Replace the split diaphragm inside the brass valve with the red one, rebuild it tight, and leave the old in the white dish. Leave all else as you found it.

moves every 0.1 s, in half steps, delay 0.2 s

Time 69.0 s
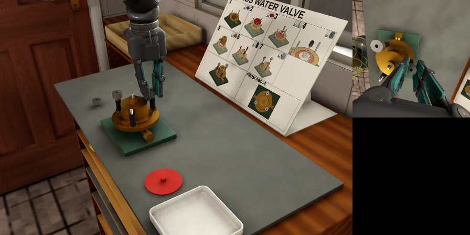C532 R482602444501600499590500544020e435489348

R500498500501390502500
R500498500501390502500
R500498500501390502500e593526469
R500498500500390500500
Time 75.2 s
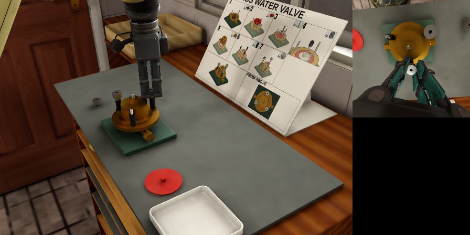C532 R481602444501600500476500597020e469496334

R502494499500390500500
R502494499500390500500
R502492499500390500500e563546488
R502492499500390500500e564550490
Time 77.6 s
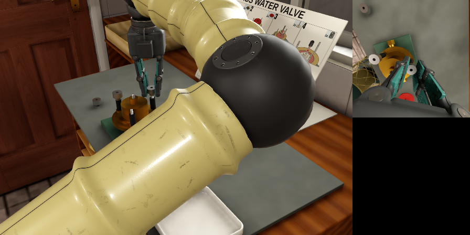C532 R482601444500600501600500495020e519544329

R499492498e499500502
R500478500499504498500e496494501
R492474517499536498500e482478516
R480480537498574501500e465466535
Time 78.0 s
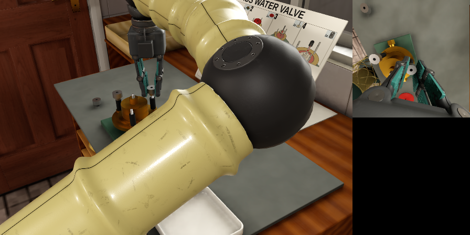C532 R482600444499600500600501496020e519545329

R470496561498594501500e453464553
R467508572500598500500e448470565
R466514577502600499500e447474568
R466522575502600499500e445480568
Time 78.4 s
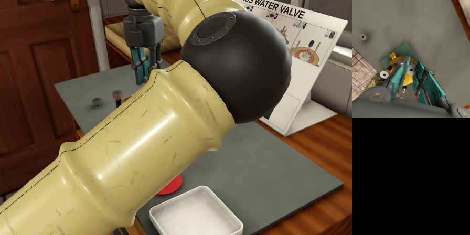C532 R479596451500600499588500452020e513539336

R466530575502600499500e443484569
R467536572500600500500e443490567
R470540569502600499500e444494564
R472546567502600499500e443498563
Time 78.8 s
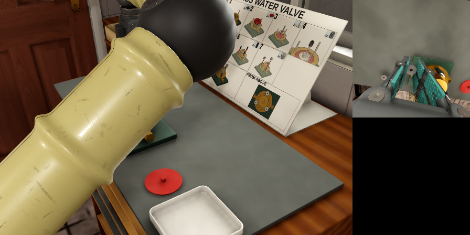C532 R472601467500600500531500405020e501535351

R475550557502600499500e447500555
R479552548502600499500e451500548
R484548536502600499500e457498538
R487542527502600501500
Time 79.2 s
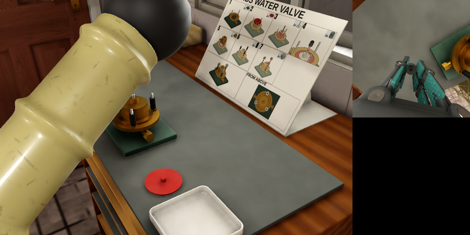C532 R466610482500600499458499409020e489534365

R491532517502598501500
R494524508500596500500
R497512503500566500500e478488509
R500504500500526500500
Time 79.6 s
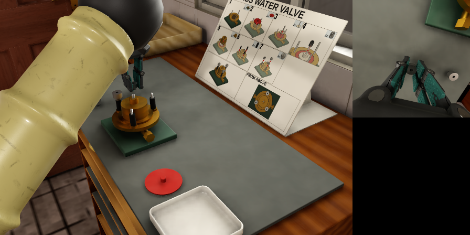C532 R464620488500600500407500463020e480533372

hold
R500500500500500500500
hold
hold
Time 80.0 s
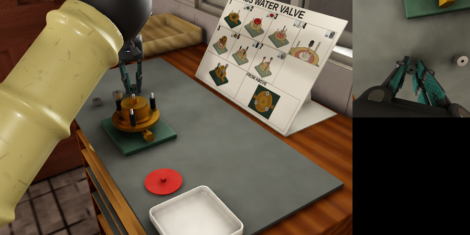C532 R464621488500600500400500491020e477531373

hold
R499506498
R498512499
R498512499
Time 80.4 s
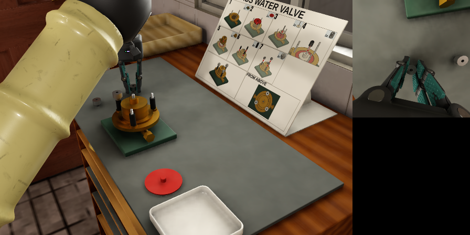C532 R464622488500600500400500491020e477531373

R500508500500500500514
R500504500500500500513
hold
hold
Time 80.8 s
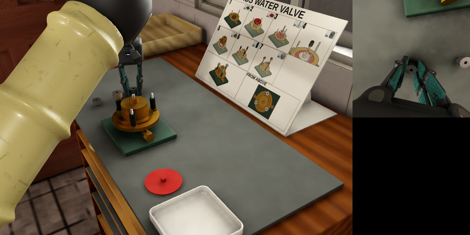C532 R463624488500600500400500491033e477532374

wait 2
R500478500
R499458498500508500497
R497446490500542500500
R496448480500578500500e470450477
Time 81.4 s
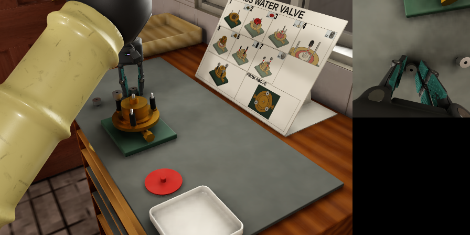C532 R464623488500600500400500491033e477531373

R496446464500596500500e466436464
R497446449500602500500e461426453
R495446441500602500500
R493454435499600502500
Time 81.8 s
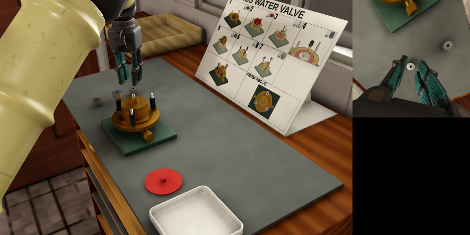C532 R463612484500600500408500539030e471521368

R494462431499600502500
R493466427498600501500e440430445
R493470427498600501500
R493478427500600500500
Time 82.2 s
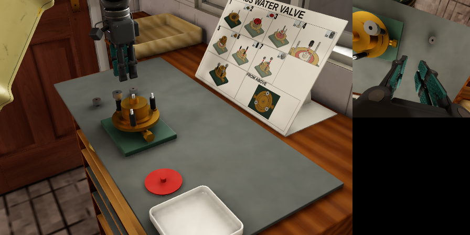C532 R462602470500600500461500592030e459503356

R494486431498600501500
R494490437498600501500e416460469
R495496449498600501500e417470479
R496502459498600501500e410480493
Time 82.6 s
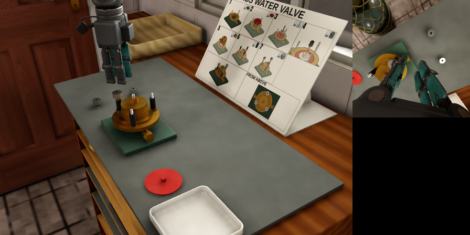C532 R461597454500600500535500594030e443490345

R496506472500600500500e406490507
R497508482500592500500e413498515
R499504490498558501500e448502513
hold
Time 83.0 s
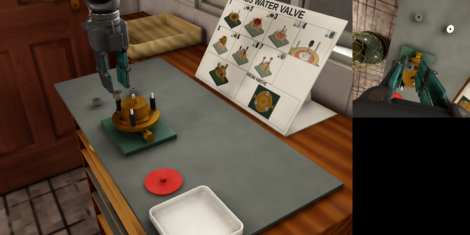C532 R460597445500600500590500544030e424485343

R502500499500502500500
hold
hold
hold
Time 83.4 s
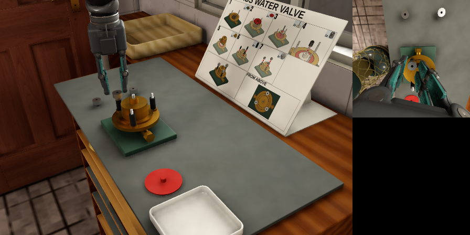C532 R460597444500600500598500519030e417486345

hold
R502516499e521502502
R504530501e540504501
R504528501e530504504
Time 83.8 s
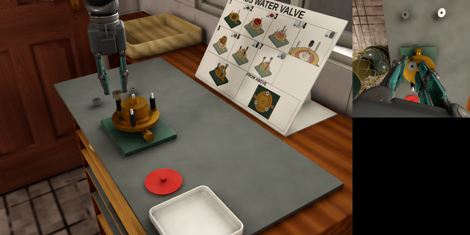C532 R460597444500600500598500519030e417486345

R500518500500500500482e512502505
Re503500503
R500502500
hold
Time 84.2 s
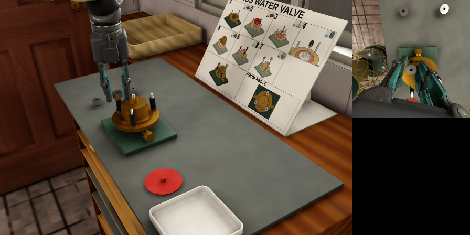C532 R460603444500600500598500519025e423486346

hold
hold
R500500500500454500500
R500500500500408500500e582500474
R500500500500390500500
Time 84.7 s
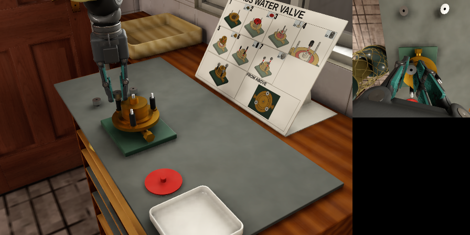C532 R460603444500600500598500520021e423486346

R500500500501388502500e608510470
R500500500501390502500
R500500500501390502500e607524475
R500500500501390502500
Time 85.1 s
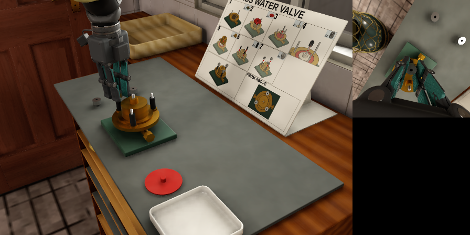C532 R460603444501600500558500582020e441487340

R500500500499390502500e603536480
R500500500498390501500
R502500499500390500500e592544487
R502498499501390502500
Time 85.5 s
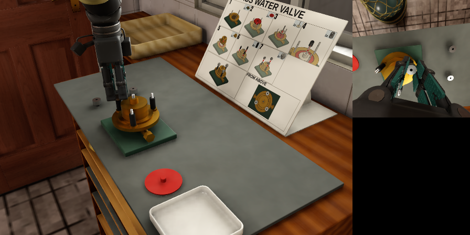C532 R460603444501600500479500598020e462493336

R502498499499388502500e583550492
R502498499500388500500
R502498499500390500500e572552496
R502498499500390500500
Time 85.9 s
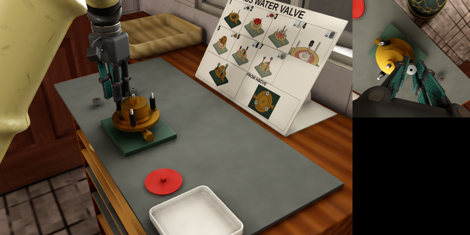C532 R460603444500600500413500550020e480502333

R501498498500390500500e560554499
R501498498500390500500
R501498498500390500500e551554504
R501498498500390500500
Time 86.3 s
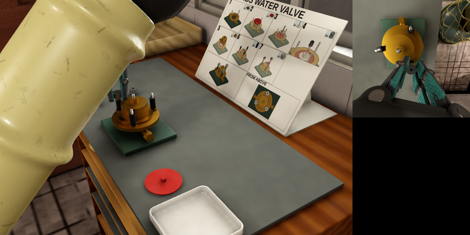C532 R460603444500600500405500469020e494513333

R501498498500390500500e541552505
R501498498500390500500
R501498498500390500500e535550506
R501498498499390498500
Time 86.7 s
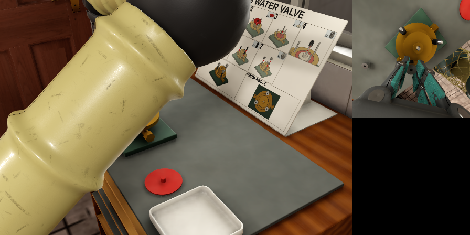C532 R460603444500600500459500409020e504524334

R503498497500390500500e529546508
R503500497500390500500
R503500497500402500514e521538506
R501500498500474500510
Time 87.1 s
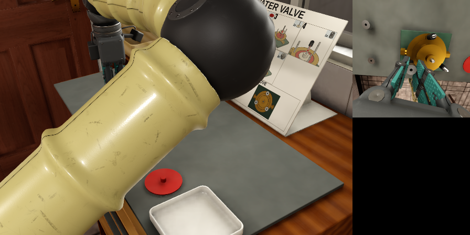C532 R460603444500600500539500408020e511535335

R501500498500556500500e490480495
R496498499500598500500
R496498501500610500500e473456493
R498498501500612500500
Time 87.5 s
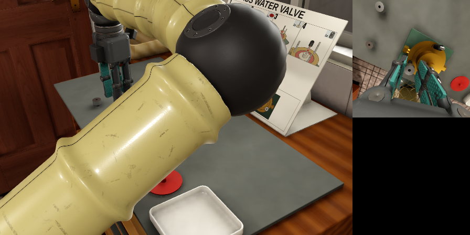C532 R461603443499600500557500418030e512537335

R500500500500610500500e469454494
R498498501500610500500
R498500501500610500500e463454496
R498498501500612500500
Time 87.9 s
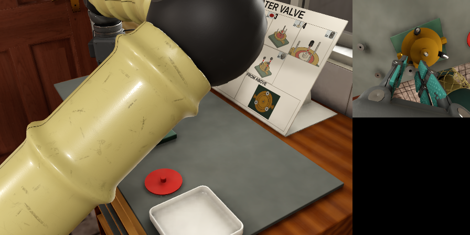C532 R460603444500600500478500402030e506527334

R500498500500612500500e457452496
R498498501500610500500
R498500501501610502500
R498498501500610500500e443450498
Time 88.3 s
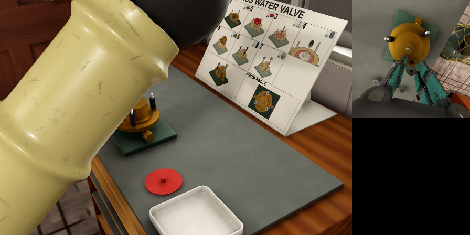C532 R460603444500600500413500451030e497516333

R500498500500610500500
R500500500500610500500e436452502
R498498501500610500500
R498498501500610500500e425454507
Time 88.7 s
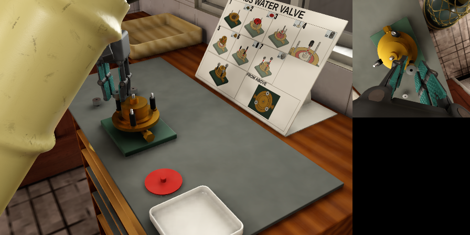C532 R460603444500600500405500531030e485505333

R498498501500610500500
R500500500500610500500
R500500500500610500500e414464513
R498498501500610500500
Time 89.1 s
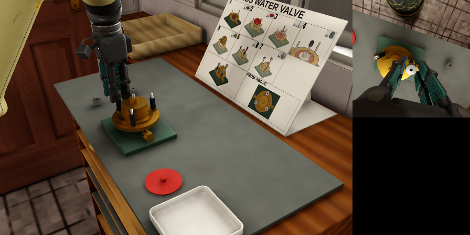C532 R460603444500600500459500591030e468495335

R500500500500610500500e409474516
R498500501500610500500
R498500501500608500500
R500498500500608500500e403488524
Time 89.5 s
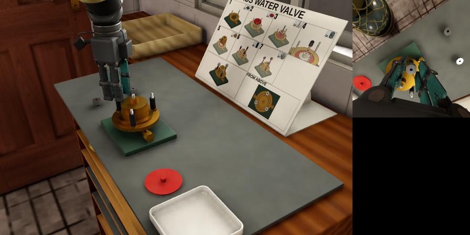C532 R460603444500600500541500591030e449489338

R499500498500606500481
R499500498500574500500
R498500501499532498500
R500500500
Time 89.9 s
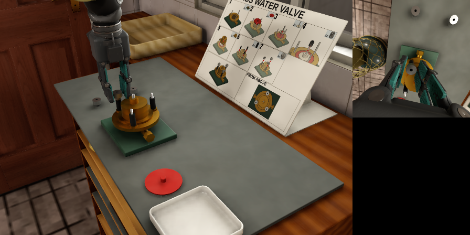C532 R460603444499600500594501533027e428486344

hold
hold
R500500500500452500500e551498483
R500500500500406500500
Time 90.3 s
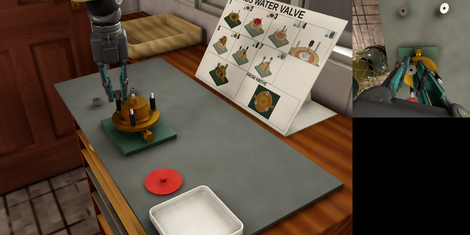C532 R460603444500600500598500519020e423486345

R500498500501390502500e605504467
R500498500501388502500
R500498500501388502500e609518472
R500498500501390502500
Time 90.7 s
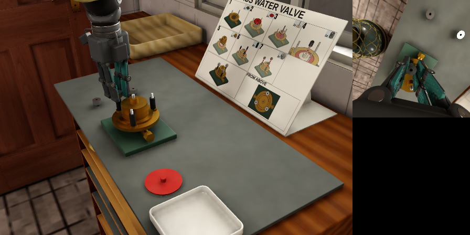C532 R460603444501600500567500575020e437487341

R500498500501390502500e602532478
R500498500500390500500
R500498500498390501500e597542484
R502498499498388501500
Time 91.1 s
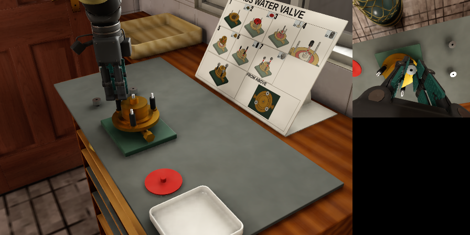C532 R460603444501600500489500599020e458491336

R502498499499388502500
R502498499501390502500e581548493
R502498499500390500500
R502498499500390500500e570554496
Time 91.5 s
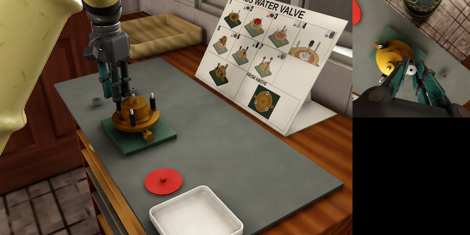C532 R460603444500600500419501558020e477500334

R502498499500390500500
R501498498500390500500e560554499
R501498498500390500500
R501498498500390500500e549552502
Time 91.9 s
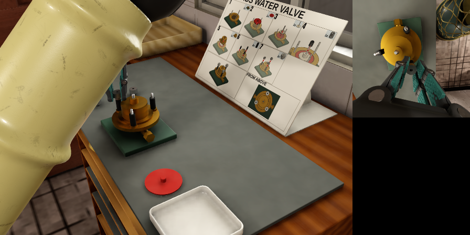C532 R460603444501600500402501479020e492511333

R501498498500390500500
R501498498498390501500e542552507
R501498498498388501500
R501498498500388500500e533550507
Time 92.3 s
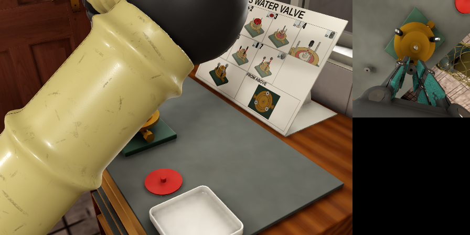C532 R460603444500600500449500414020e502522333

R501498498500390500500
R503498497500406500515e525542507
R501498498500482500510
R501498498500564500500e484474496
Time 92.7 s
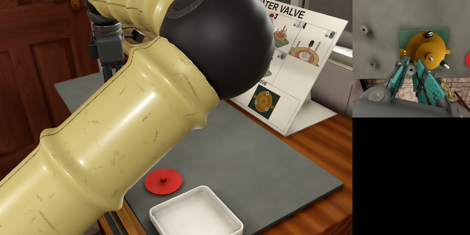C532 R460603444500600500529500404020e510533335

R496498499500602500500
R496500501498612501500e467452495
R498500501498612501500
R500500500500610500500e463452494
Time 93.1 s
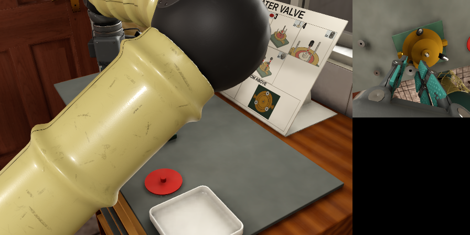C532 R460602444500600500485500401030e508530334

R498498499500610500500
R498498499500610500500e457452496
R498498501500610500500
R498500501500610500500e449450498
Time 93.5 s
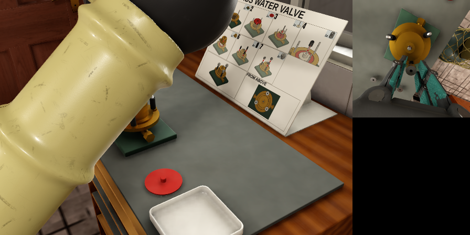C532 R460602444500600500416500445030e500519333

R500498500500610500500
R500498500500612500500e440450501
R498498501500610500500
R498500501500610500500e428452504
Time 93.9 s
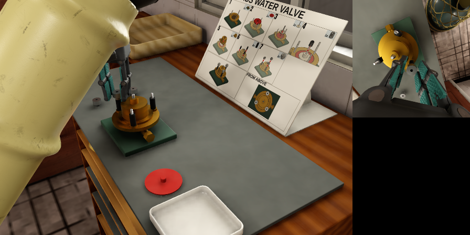C532 R460603444500600500403500525030e489508333

R500500500500610500500
R500498500500610500500e421458509
R498498501500610500500
R498500501500610500500e412464513
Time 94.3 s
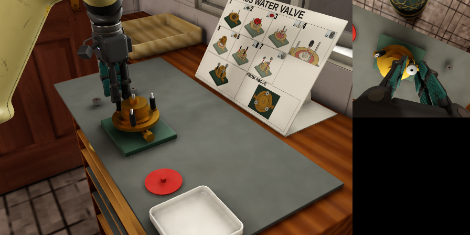C532 R460603444500600500453500589030e473498334

R498500501500610500500
R500500500500610500500e408472519
R500498500500610500500
R498500501500610500500e402484522
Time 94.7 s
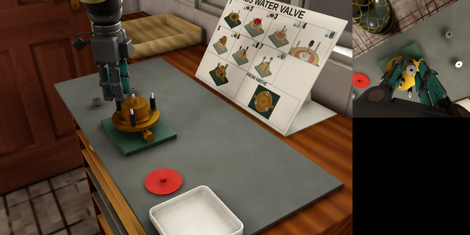C532 R460603444500600500535500594030e454490337

R498500501500610500500
R500500500500602500481e407494525
R500498500499564498500
R500500500499524498500
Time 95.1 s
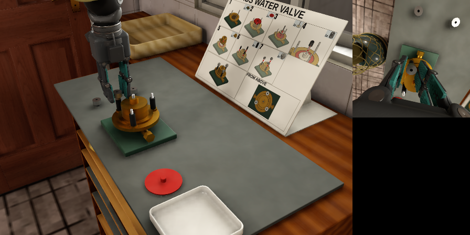C532 R460602444499600500593501538030e433486342

R500500500500504500500
hold
hold
hold
hold
